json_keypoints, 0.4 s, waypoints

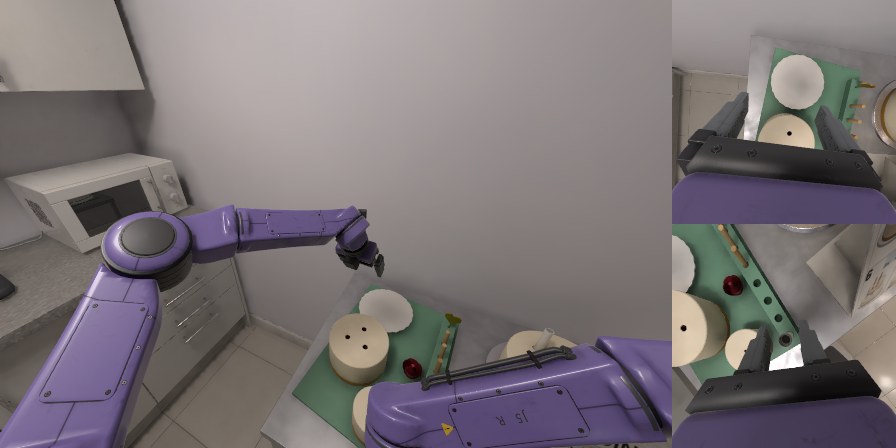R 370 -69 176, 40 -31 -86, -61 -79 0, 40. L 669 118 275, 49 -10 -87, -20 -98 0, 94. Base. Camera 136 27 720, 82 27 -50, 31 -95 0
{"right": {"points": [322.5, -32.1, 280.3, 388.4, -45.3, 176.4, 351.5, -93.2, 176.6]}, "left": {"points": [610.5, 130.3, 378.7, 657.2, 62.1, 274.7, 680.3, 173.7, 274.4]}, "base": [0.0, 0.0, 0.000]}

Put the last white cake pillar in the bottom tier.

{"right": {"points": [321.4, -32.8, 250.0, 387.4, -45.8, 146.1, 350.5, -93.8, 146.3]}, "left": {"points": [609.6, 131.5, 379.0, 656.1, 63.0, 275.2, 680.3, 174.4, 275.1]}, "base": [0.3, 0.0, 0.000]}
